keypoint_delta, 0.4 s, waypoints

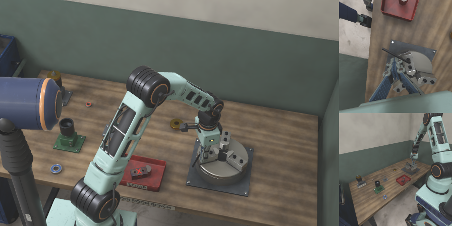R 171 1448 1167, 0 100 1, -28 -1 96, 0. Base. Camera 1592, 2 72 69, 100 -3 0

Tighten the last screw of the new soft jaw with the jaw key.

R474500574499500497499500497 B500500500
